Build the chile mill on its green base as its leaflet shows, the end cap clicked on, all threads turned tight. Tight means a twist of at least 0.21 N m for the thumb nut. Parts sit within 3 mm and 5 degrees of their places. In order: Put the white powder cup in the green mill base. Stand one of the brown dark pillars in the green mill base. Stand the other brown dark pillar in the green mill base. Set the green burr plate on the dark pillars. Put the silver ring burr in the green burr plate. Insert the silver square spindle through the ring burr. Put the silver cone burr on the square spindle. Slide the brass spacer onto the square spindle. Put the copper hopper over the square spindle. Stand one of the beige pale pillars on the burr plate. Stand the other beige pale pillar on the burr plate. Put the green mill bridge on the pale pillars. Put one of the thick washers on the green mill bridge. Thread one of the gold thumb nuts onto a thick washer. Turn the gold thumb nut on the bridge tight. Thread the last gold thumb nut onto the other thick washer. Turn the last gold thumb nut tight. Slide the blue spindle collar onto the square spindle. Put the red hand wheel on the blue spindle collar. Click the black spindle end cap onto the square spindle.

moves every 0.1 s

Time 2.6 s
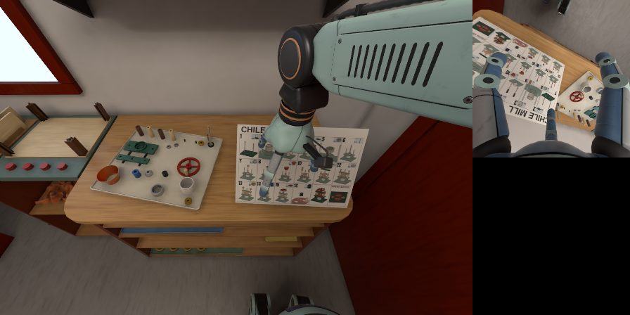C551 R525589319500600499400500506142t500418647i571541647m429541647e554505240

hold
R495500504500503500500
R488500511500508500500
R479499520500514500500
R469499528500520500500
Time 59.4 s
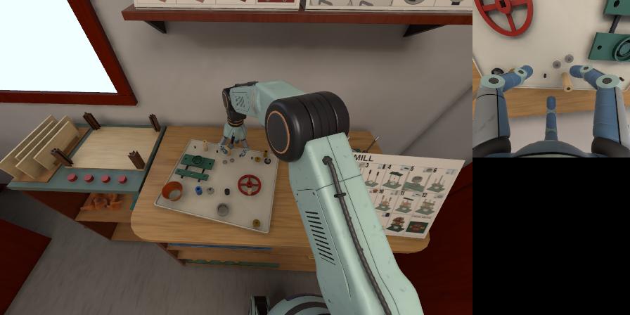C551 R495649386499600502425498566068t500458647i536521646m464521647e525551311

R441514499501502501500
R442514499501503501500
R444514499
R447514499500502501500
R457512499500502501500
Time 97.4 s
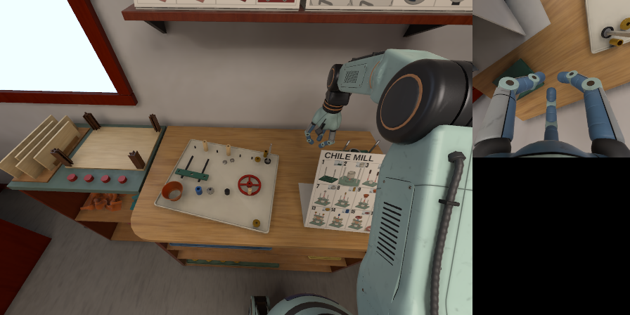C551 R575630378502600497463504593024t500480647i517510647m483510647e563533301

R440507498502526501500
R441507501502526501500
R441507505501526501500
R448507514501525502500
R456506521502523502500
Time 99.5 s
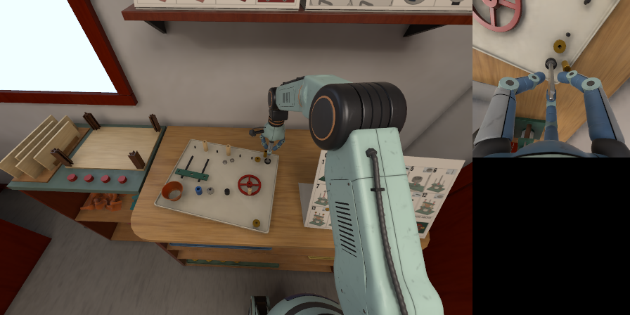C551 R536652387500600500527500596024t500480647i517510647m483510647e545546312

R500521500
R500517500
R500510500
R500503500
hold
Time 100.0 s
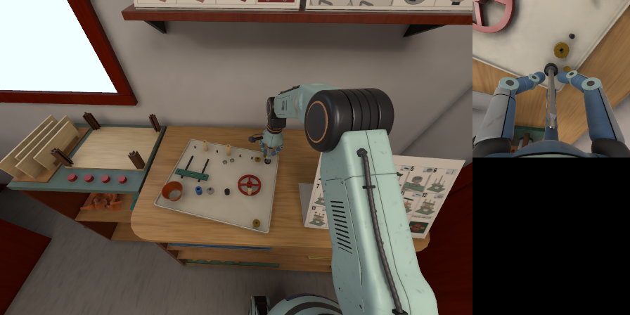C551 R536659387500600500527500596024t500480647i517510647m483510647e545549314

hold
Rt500505500i495497500m504497500
hold
Rt500505500i495497500m505497500
Rt500505500i495497500m505497500
Rt500505500i495497500m505497500
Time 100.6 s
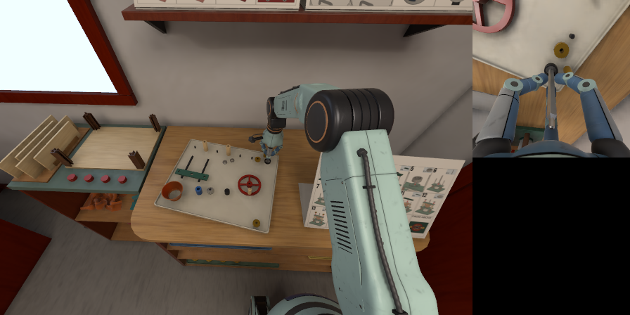C551 R536659387500600500527500596012t500486647i512507647m488507647e545549314

Rt500505500i495497500m505497500
Rt500505500i499499500m501500500
Rt500503498i495497497m505498497
Rt500507496i488493493m511494493
Rt500511493i482490488m517490489
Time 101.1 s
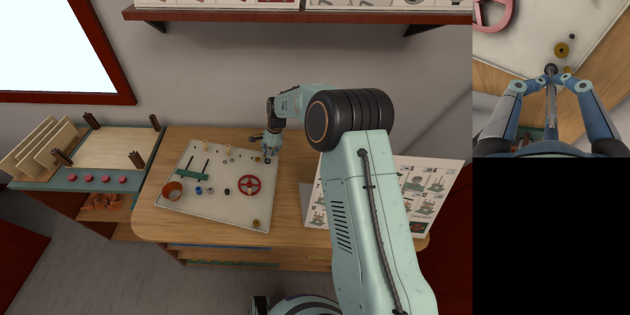C551 R536659387500600500527500596005t500490647i510505647m490506647e545549314

Rt500512493m517490489
hold
Rm517492489
Rt500510495
R500494500i483493490m518493490
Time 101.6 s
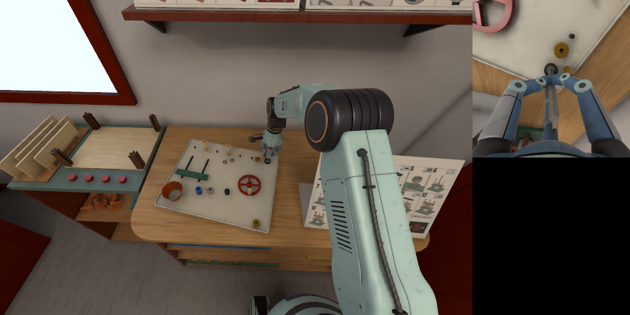C551 R536659387500600500527500596003t500492645i509504646m490504646e545549314

R500484500
R504472495
R511461487500499500500
R518454480500498500500
R522451477500498500500i482493489m518494489
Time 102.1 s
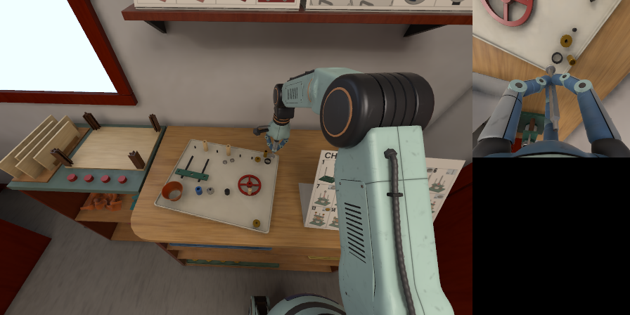C551 R541642383500600501526499597003t500492645i509504646m490504646e548538306

R525452477499498500500
R530453478499497499500
R538458482499496499500
R546465488499496500500
R552474494499496500500t500509495i481494489
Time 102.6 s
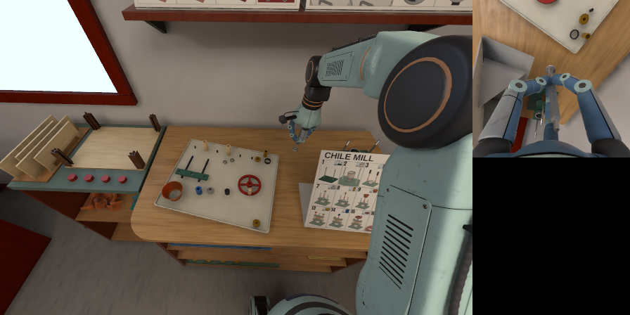C551 R559619373500600500520500598003t500492645i509504646m491504646e555524292

R557481500499496500500
R558488505500496499500
R559493508500496499500
R560497510499495499500
R560499512500495499500i482494489m519495489
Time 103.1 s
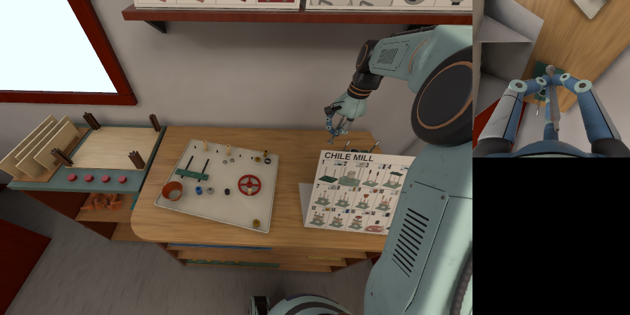C551 R591612375500600500512500599003t500492645i509504646m490504646e568527294

R559501512500496500500
R557502512500496500500
R553507511500496499500
R549515510500497499500
R536526508501498499500
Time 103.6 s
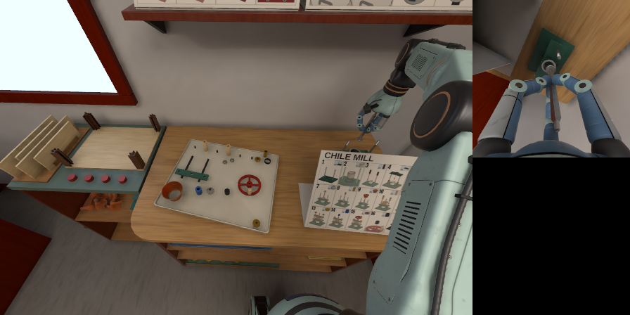C551 R621616381499600499504501600003t500492645i509505646m491505646e584543304

R519536505
R506537502500499499500t500507496i481495489
R501529500
R500518500
R500508500
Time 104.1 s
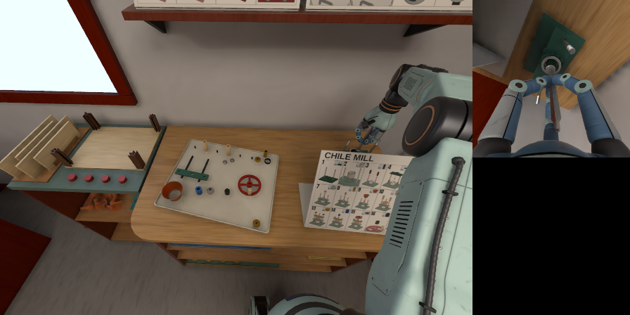C551 R626632382500600499503501600003t500492645i509505646m491505646e587550307

hold
hold
hold
hold
R500504499504499501500
R500509498506498502500
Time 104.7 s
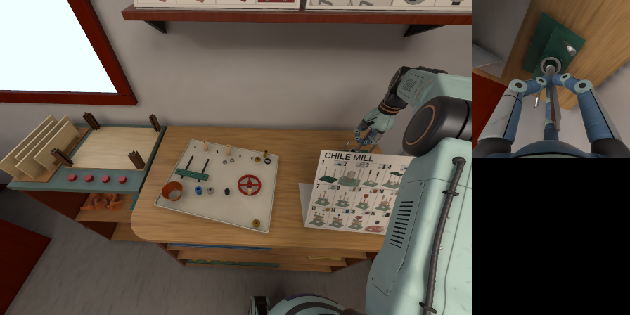C551 R626633382500600502502498600003t500492645i509505646m491505646e587549306

R500510497504499502500
R500509499
R500506500501500500500
R500502500
Rt500506497i480495489m520495489
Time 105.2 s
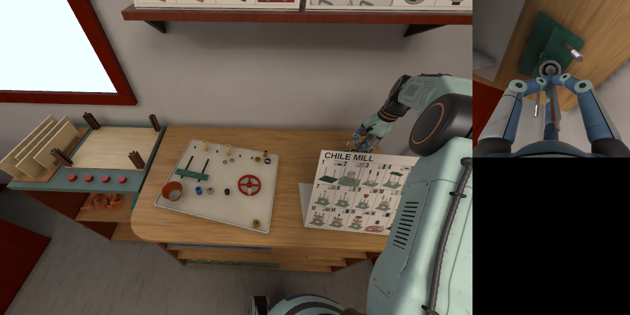C551 R626637382498600506501494600003t500492645i509505646m491505646e588548305

hold
hold
R500503500501501499500
R499505499501501498500i480495488
R499505499
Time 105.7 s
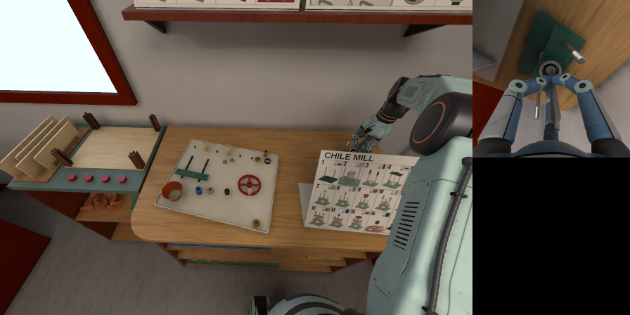C551 R626639382500600507502493600003t500492645i509505647m491505646e587547305

R500505500t500505497
R501505500m520496488
R500504500
hold
hold
hold
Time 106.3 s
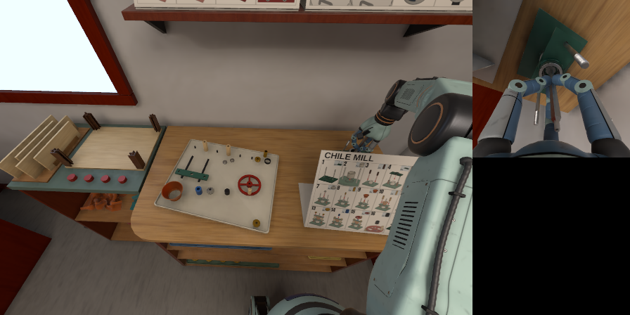C551 R626641382500600507502493600003t500492645i509505646m491505646e587548305

Rt500503499i489498495m511498495
R500500500t500501500i499500500m501500500
Rt500498500i502501500m498501500
Rt500496500i503502500m497502500
Rt500488500i509505499m492505499
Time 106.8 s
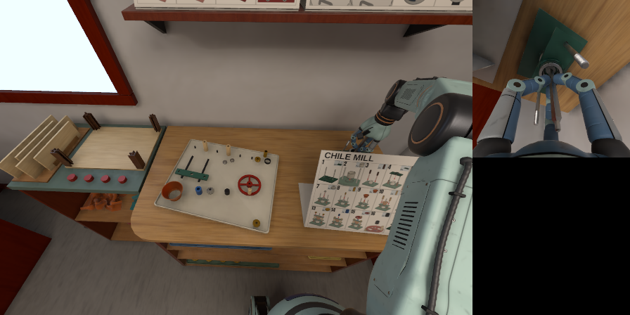C551 R626641382500600507502493600009t500489646i512506647m488506647e587548305

Rt500481501i517510499m483511499
Rt500484501i514508500m487508500
Ri509505500
Rt500496500i503502500
hold
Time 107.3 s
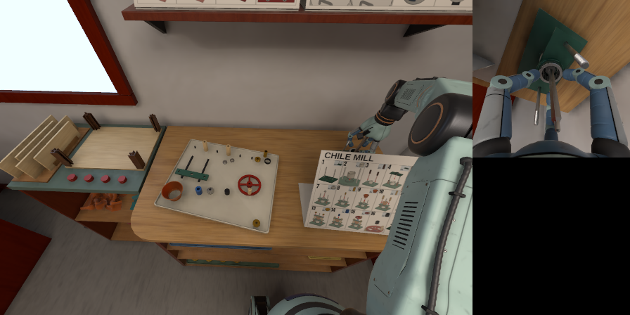C551 R626641382500600507502493600043t500471647i526515646m474515646e587548305

R500495500
R500485500
R500472500
R500463499
R497458499
